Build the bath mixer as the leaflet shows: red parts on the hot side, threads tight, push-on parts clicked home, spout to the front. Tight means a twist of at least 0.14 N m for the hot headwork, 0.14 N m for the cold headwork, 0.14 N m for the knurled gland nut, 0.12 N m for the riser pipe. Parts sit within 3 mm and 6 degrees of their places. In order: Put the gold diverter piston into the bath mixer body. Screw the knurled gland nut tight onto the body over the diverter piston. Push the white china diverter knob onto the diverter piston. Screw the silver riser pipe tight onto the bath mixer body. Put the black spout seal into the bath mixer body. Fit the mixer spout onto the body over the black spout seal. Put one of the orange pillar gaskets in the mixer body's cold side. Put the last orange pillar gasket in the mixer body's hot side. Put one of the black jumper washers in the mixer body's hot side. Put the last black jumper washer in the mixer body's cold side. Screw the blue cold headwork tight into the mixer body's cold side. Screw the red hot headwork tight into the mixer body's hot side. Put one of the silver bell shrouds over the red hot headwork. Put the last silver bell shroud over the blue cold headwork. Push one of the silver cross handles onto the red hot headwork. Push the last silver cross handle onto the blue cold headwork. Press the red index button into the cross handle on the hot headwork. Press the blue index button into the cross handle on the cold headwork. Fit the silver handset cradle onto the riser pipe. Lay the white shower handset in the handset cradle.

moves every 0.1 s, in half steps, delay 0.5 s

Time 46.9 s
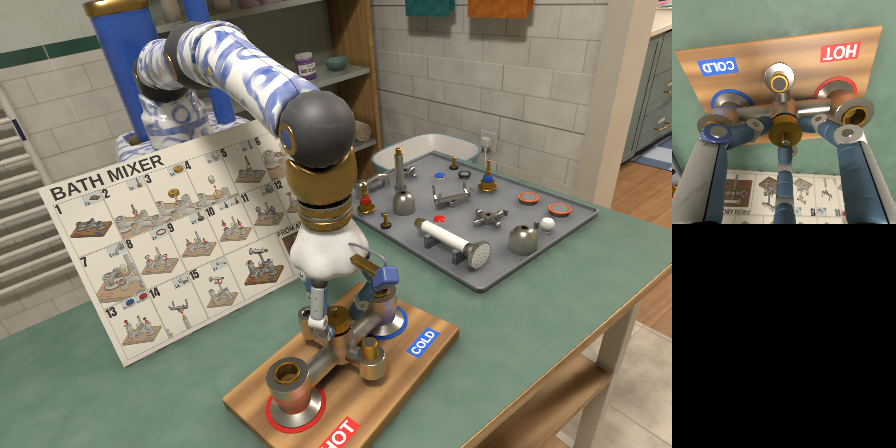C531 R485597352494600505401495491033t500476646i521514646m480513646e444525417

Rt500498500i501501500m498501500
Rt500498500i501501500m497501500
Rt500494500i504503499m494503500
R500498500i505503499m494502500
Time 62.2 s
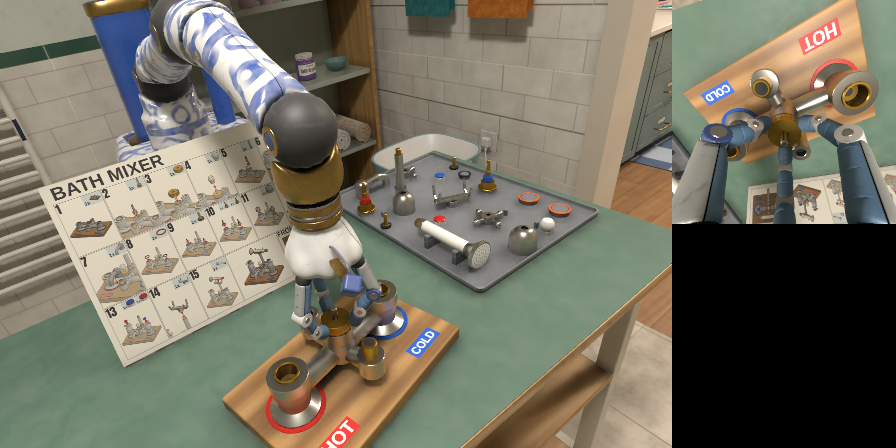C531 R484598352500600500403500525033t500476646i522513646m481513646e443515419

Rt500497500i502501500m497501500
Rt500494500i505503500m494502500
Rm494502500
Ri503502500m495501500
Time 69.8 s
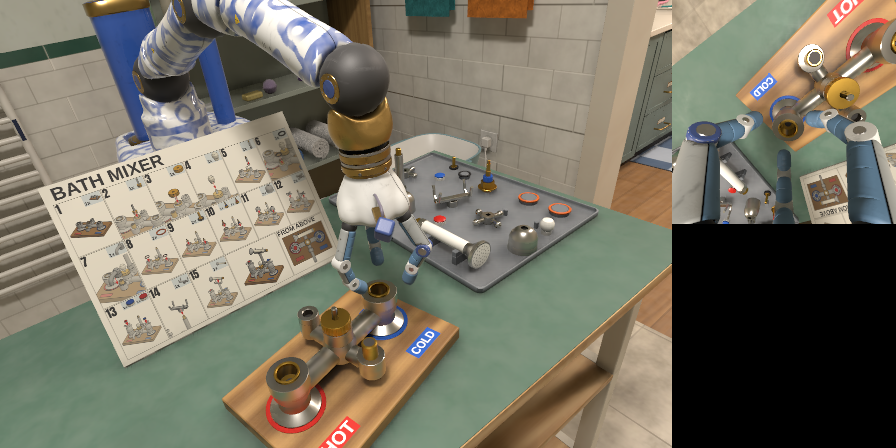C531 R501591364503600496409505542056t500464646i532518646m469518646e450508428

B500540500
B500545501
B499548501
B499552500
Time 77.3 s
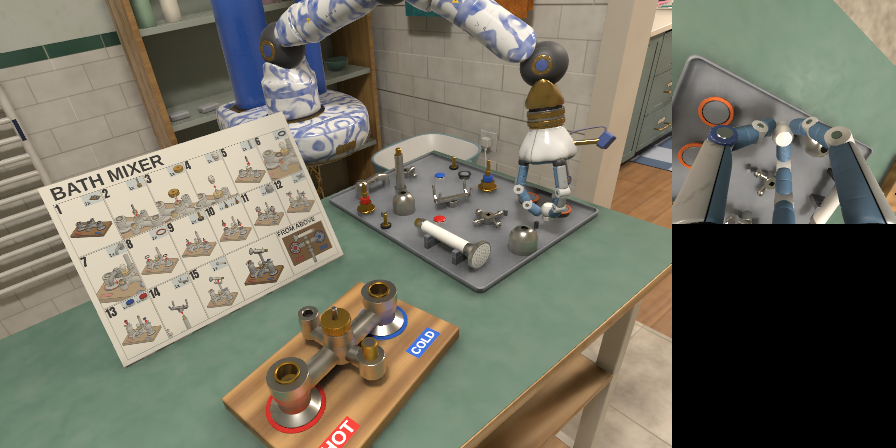C531 R582610420503596474417488445020t500481646i514508646m483509646e523510481

R459444470516500501500m510494495
R450432465518500500500t500509496i490494495m511493494
R447426462520500500500t500510495i488493494m513493493
R449432462521500502500
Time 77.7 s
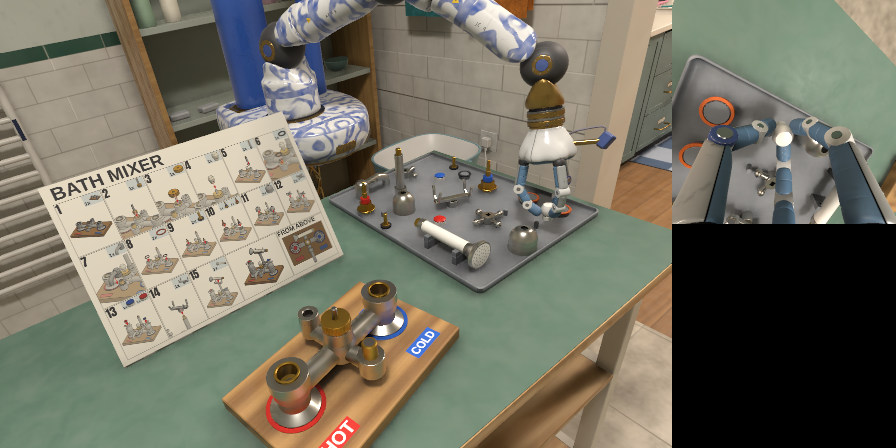C531 R582610421503597474418488445020t500481646i514508646m483509646e524510481

R461458469516500501500
R474488483512500500500m513492493
R488500492t500508497i490494495m511493495
R495500497502500502500t500506498i492496496m509494496
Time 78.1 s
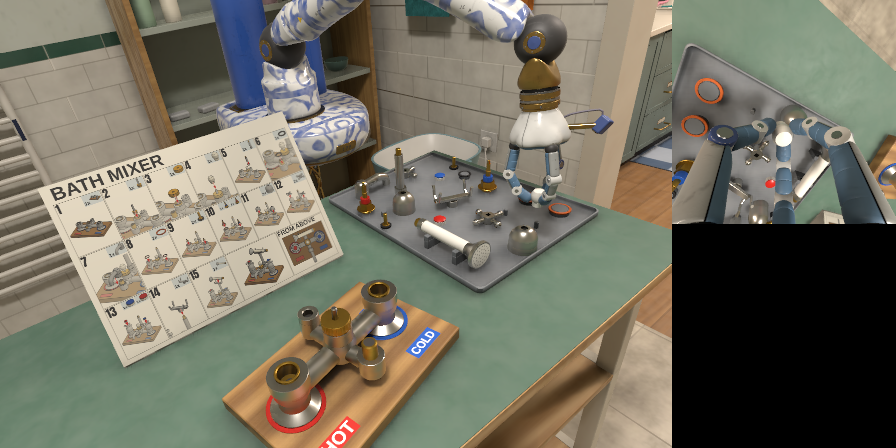C531 R573597415503599485418494444020t500481646i514508646m483509646e515506475

hold
Rt500507497
Rm509495495
B500495500
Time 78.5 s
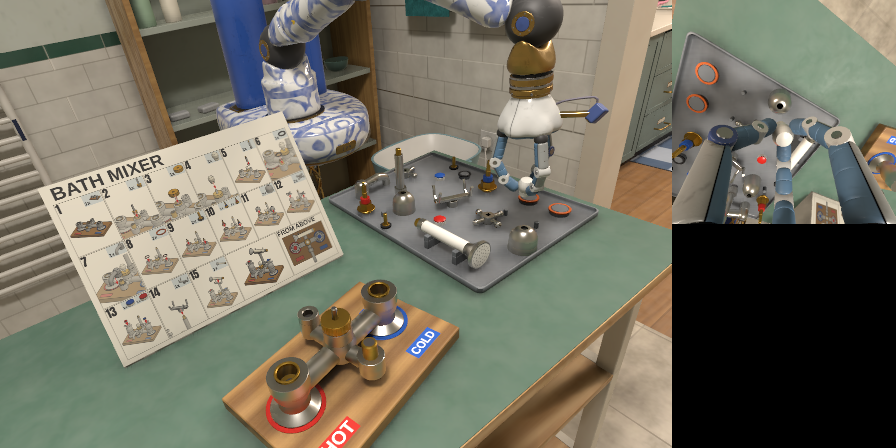C531 R566590410504600496418501443020t500482646i514508646m484509646e509506469

B500486500
B500476500
B500468500
B500459500
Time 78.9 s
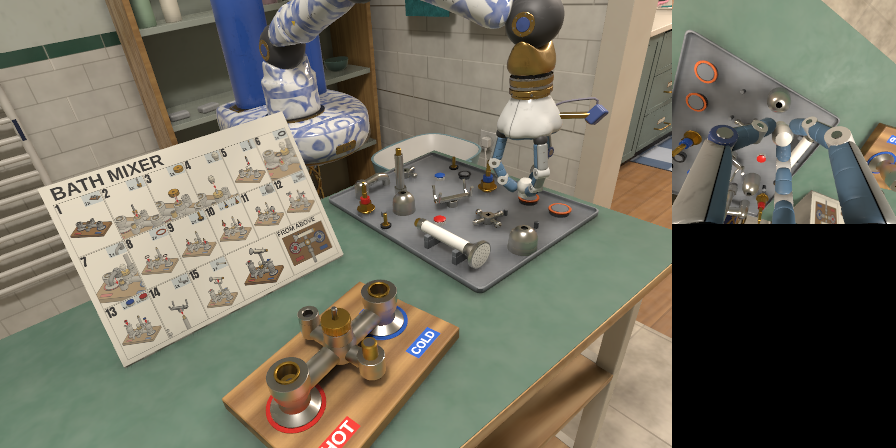C531 R566590410503600496418500443020t500481646i514508646m483509646e509507469

B500453500
B500448500
B500444499
B499441499
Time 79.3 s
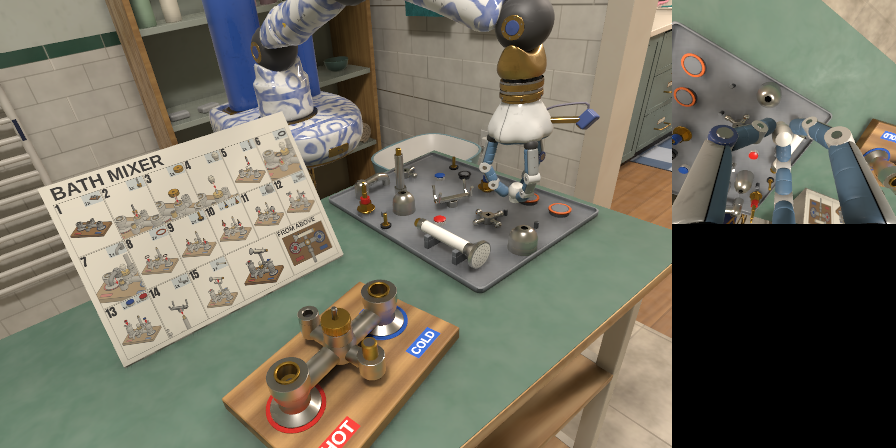C531 R559590405503600496418500443020t500481646i514508646m483509646e504507465

B499442500
B500443500
B500447500
B500451500
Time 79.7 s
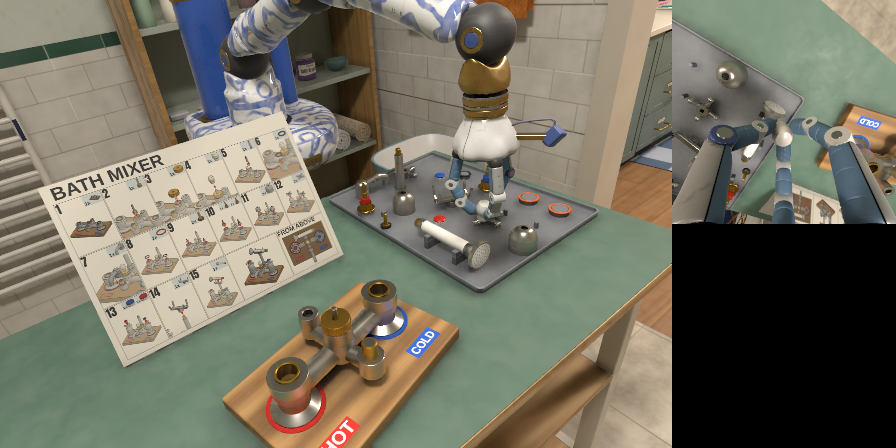C531 R542590394503600496418500443020t500481646i514508646m483509646e488507454

B500459500
R502500502 B500466500
B500476499
B500485500
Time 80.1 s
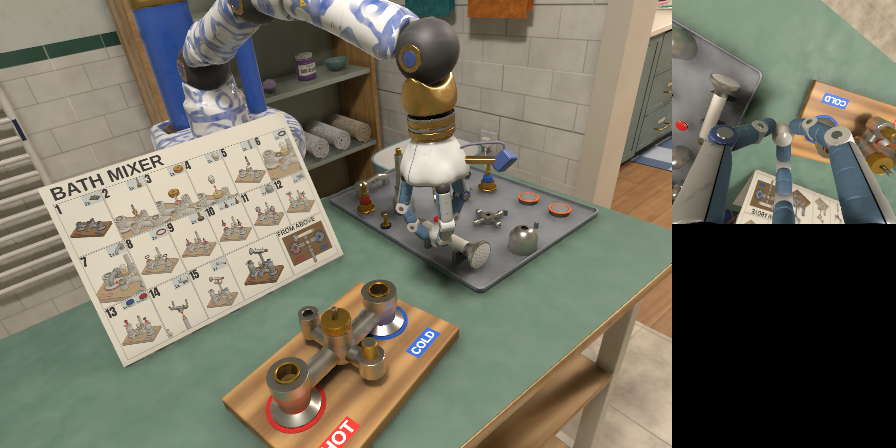C531 R521590379503600496417500444020t500481646i514508646m483509646e467507440

hold
hold
hold
hold
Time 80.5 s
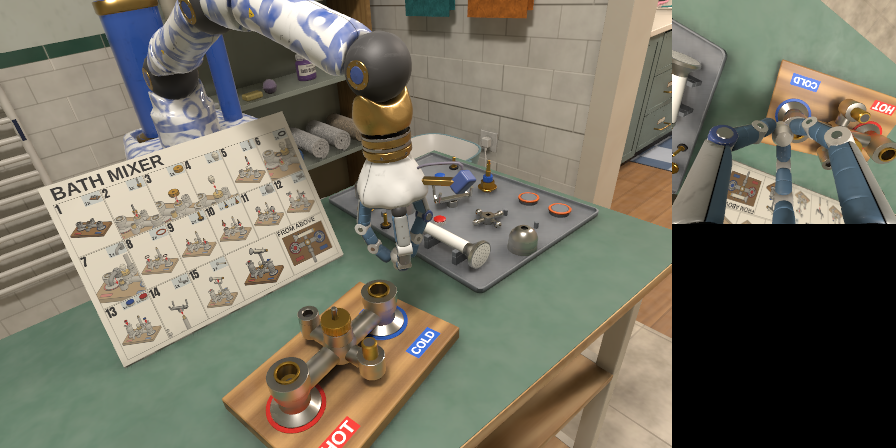C531 R507590370503600497417501444020t500481646i514508646m483509646e452507430

R483490487496500499500
R466480474492500500500
R446470458487500499500
R436466448485500499500
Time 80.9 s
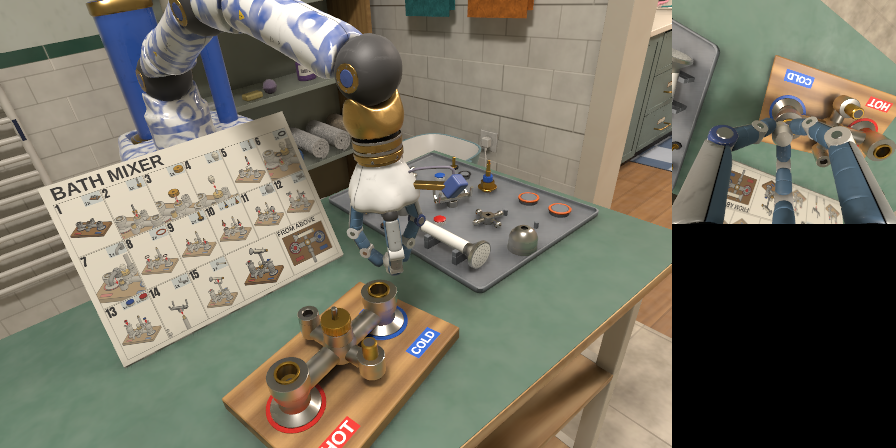C531 R505590369503600496418500443020t500481646i514508646m483509646e449507428

R431468445485500499500
R434476448485502499500
R454498465488502500500
R478520482494500501500
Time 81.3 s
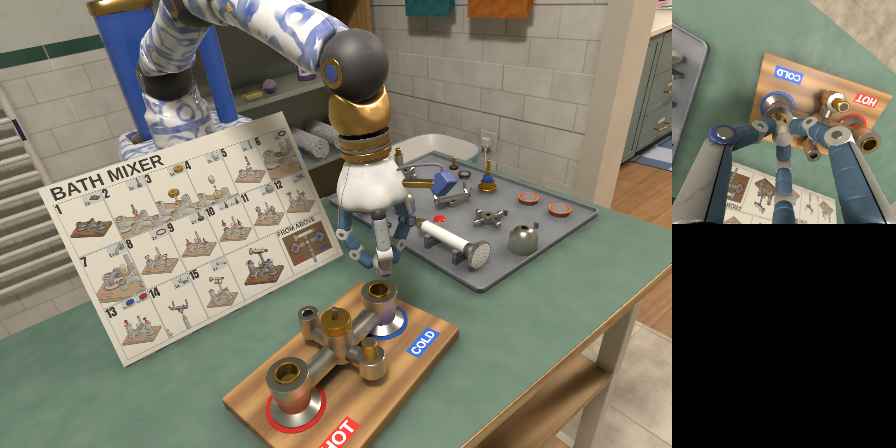C531 R500587365503600492418498443020t500481646i514508646m483509646e447504428

R493520495
R498508498
hold
hold
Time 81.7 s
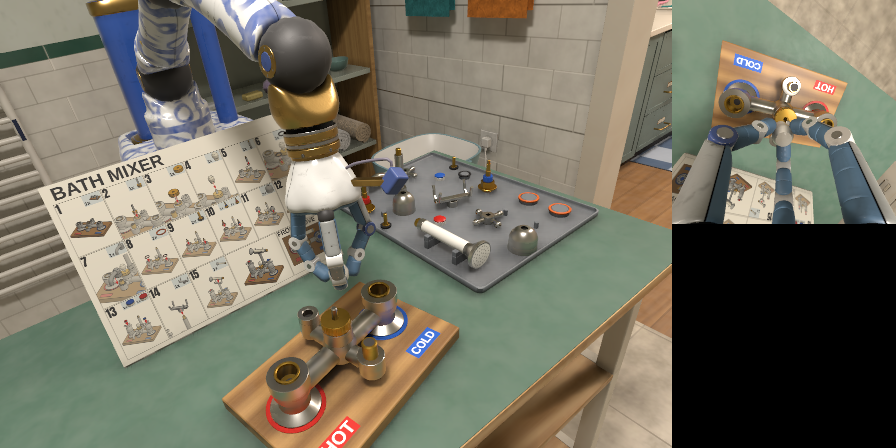C531 R486582353504598481417493445020t500481646i514508646m483509646e439496427

R500504500500500502500
R500510500501500506500
R500514502
R500516502
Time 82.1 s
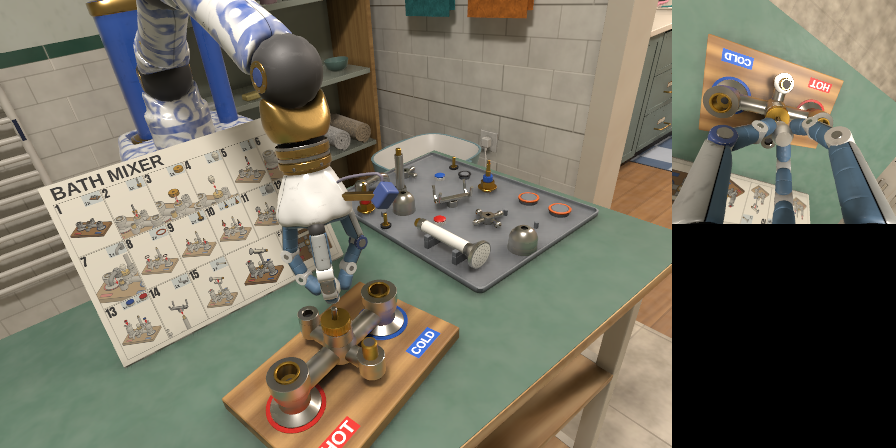C531 R484585352504598480417492444020t500481646i514508646m483509646e438496427

R500512500
R500510500
R500508500
hold
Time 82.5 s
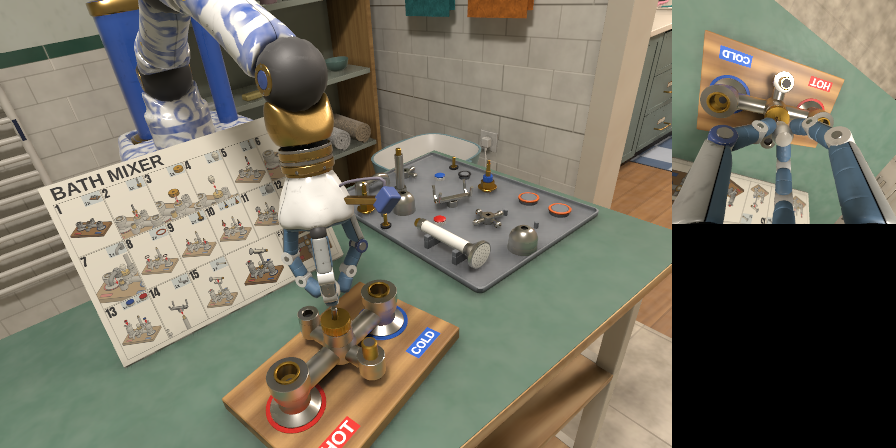C531 R484586352501598481417490444020t500481646i514508646m483509646e439497427

R500504500
R500506500
R500506500
R500506500
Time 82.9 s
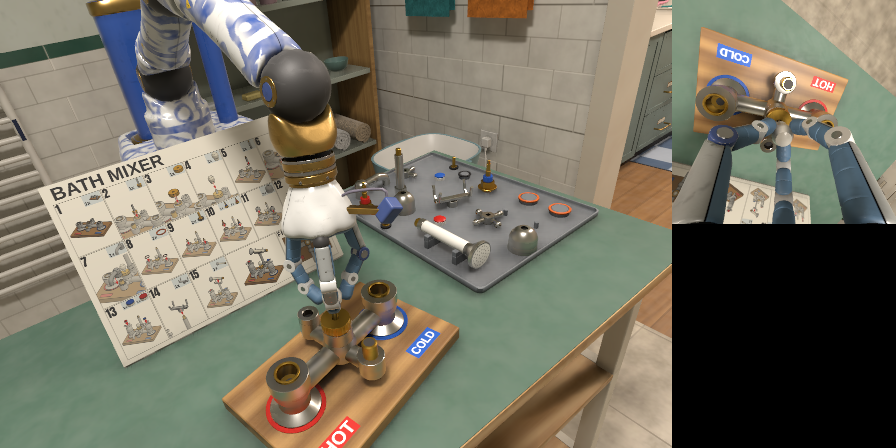C531 R484589352501598481417490444020t500481646i514508646m483509646e439499426

R500506502
R500508500t499508496i492495496m509494496
Rt499509496i491494496m511493495
Rt499510496i489493495m512492494
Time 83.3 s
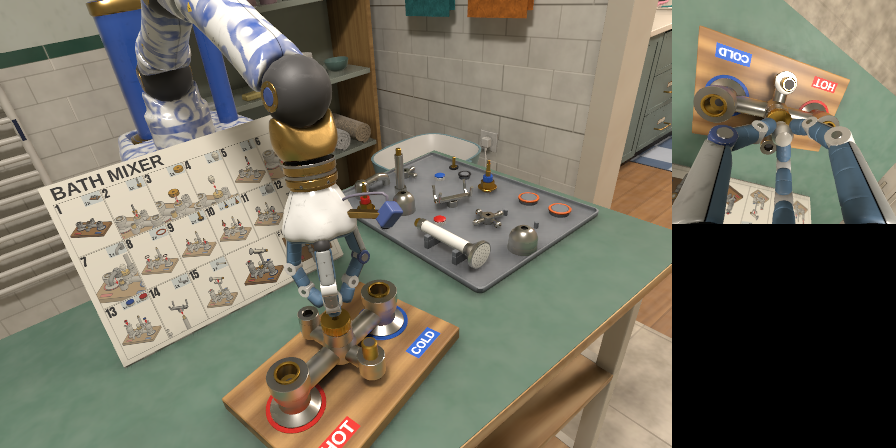C531 R484590352501598481417490444020t500481646i514508646m483509646e440499426

R500502502t499510495i488493494
R500500502
hold
hold
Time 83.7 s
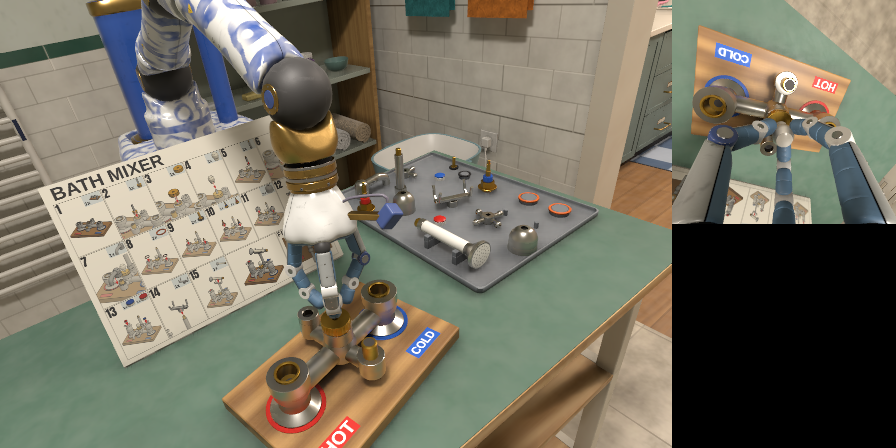C531 R484591352501598480417490444020t500482646i514508646m484509646e440500426

Rt500505498i494496497m507496497
Rt500500501i499500500m501500500
Rt500499500i501500500m499500500
Rt500499500i501501500m498501500
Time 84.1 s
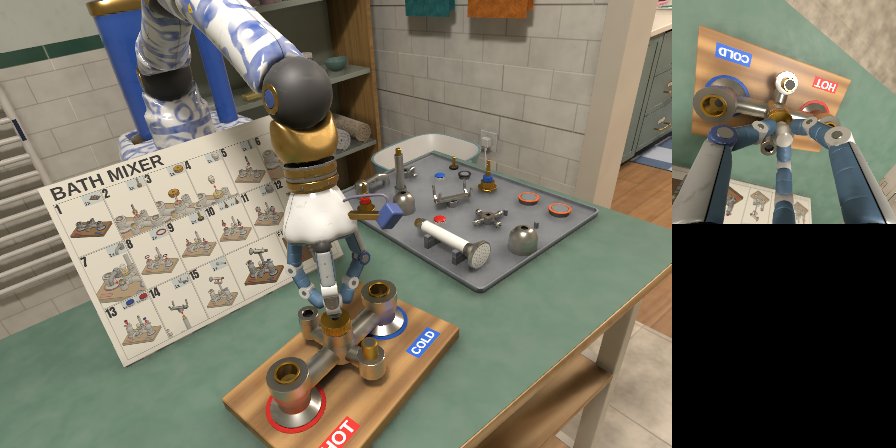C531 R484591352501598481417490444019t500482645i514508646m484509646e440499426

Rt500498499i502501499
Rt500497500i502501500m498501500
Rt500491500i510506500m493504500
Ri509505500
Ri507504500
Rt500498500
R500484502500498500500
R502458508500496500500t500500501
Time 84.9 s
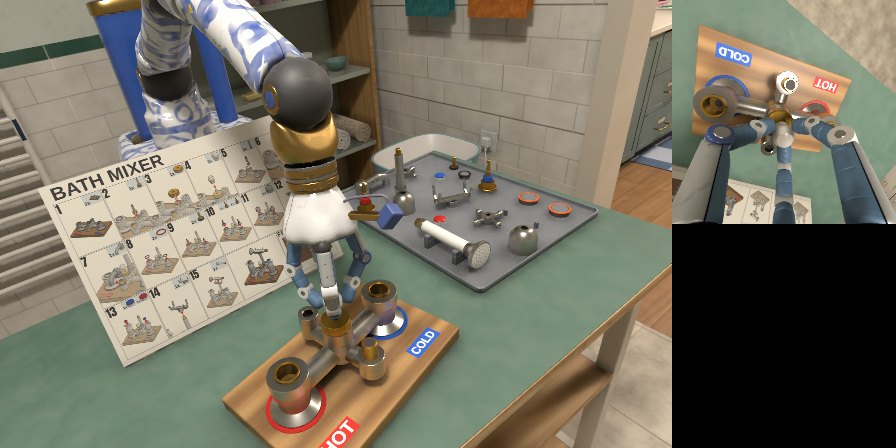C531 R484591352501598481417490444025t500479646i516510646m481511646e440500426

R509444533502486502500t500499501i499499500
R521450571503472505500t500505499i493496498m507496498
R531466600504460509500t500502500i499499500m501499500
R534486615506454509500t500504499i496497499m504497499e495450544
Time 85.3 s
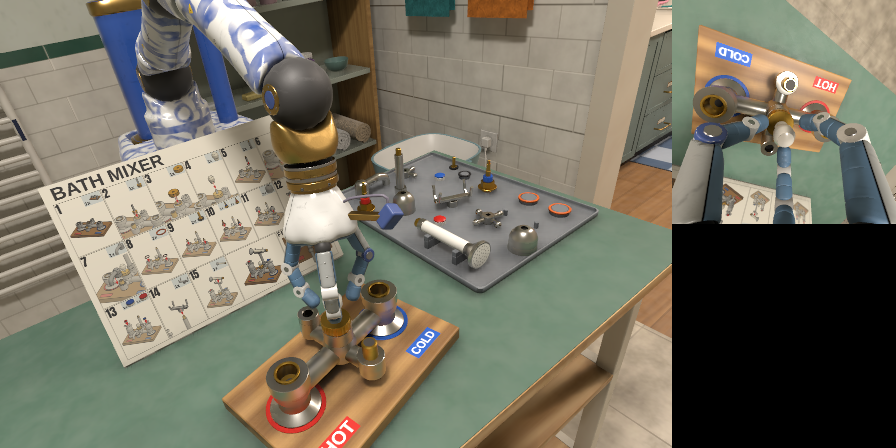C531 R484591352501598481417490444041t500471646i525514646m475515646e440499426

R535498621506450509500t500499501i502501501m498501501e494458540
R535504621506448509500m499501501
R535506621506450509500
R537506621508450509500
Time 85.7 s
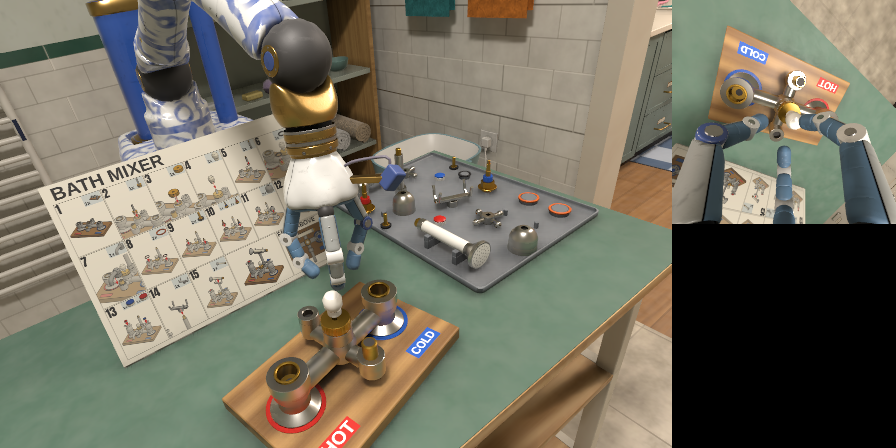C531 R487581360502598482424490435040t500472646i523514646m476514646e438491431

R535506621508450507500
R536506623508450507500
R536506623506450507500
R537506621507450505500
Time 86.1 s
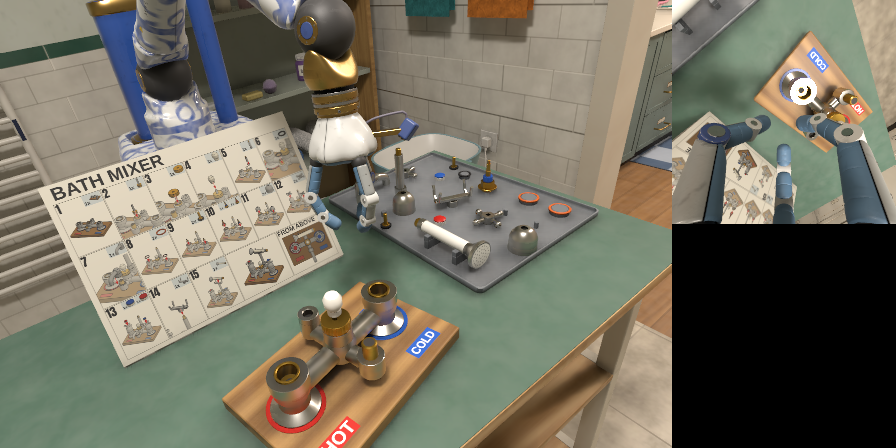C531 R494580385501599485453488412036t500474647i522512646m477513646e438481441

R537506621507450505500
R535506621507450505500e518502519
R536506623507450503500e520504516
R535506621507450503500
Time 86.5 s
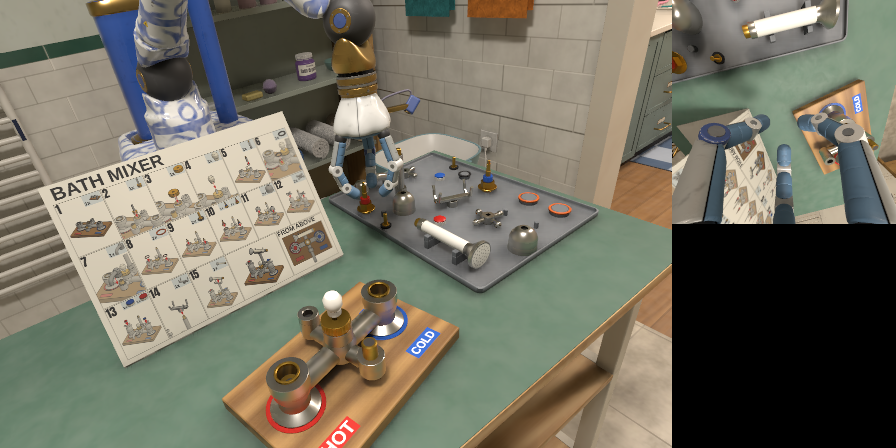C531 R502581411501599490489490401038t500473647i523513646m477514646e440477449

R534506615507452503500
R533510612506454501500
R528516594506460501500
R518522566504472501500
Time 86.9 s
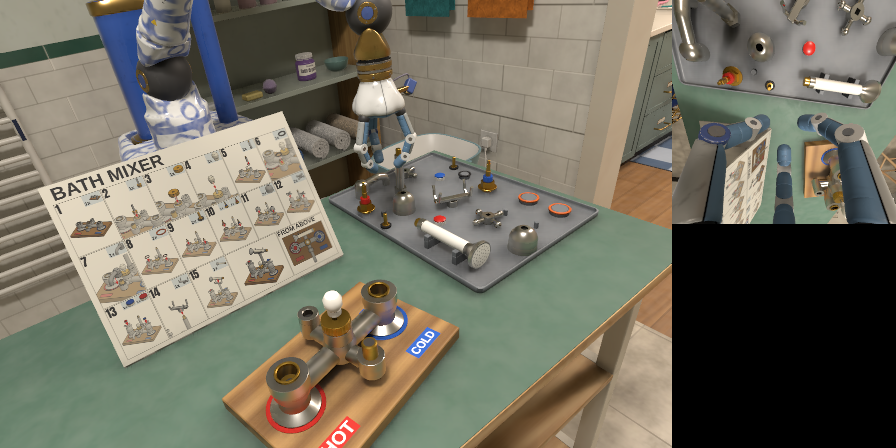C531 R510583438500600494527494404038t500473647i523513646m477514646e443476455

R511520534502486500500
R503510514
hold
R500500498502500500500
